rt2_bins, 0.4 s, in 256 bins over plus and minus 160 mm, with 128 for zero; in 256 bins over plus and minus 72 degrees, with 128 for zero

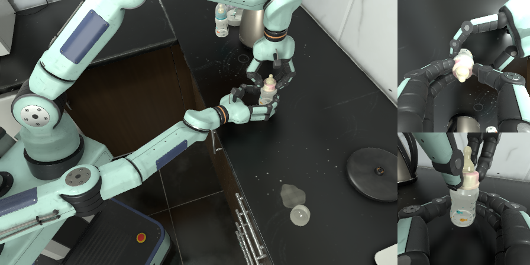R 562 652 48, 49 85 -19, 87 -50 0, 43, tips 0 -33 176, 15 31 178, -15 34 178. L 564 657 110, 1 0 -100, -87 -50 -1, 31, tips 0 27 176, 15 -26 178, -15 -27 178. Camera 737 5 794, -34 46 -82, 88 47 -10

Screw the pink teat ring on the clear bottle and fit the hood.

0 128 128 128 128 128 128 208 128 128 128 128 128 128 128 128 128 127 129 128 128 128 63 228 128 128 128 128 128 128 128 128 128
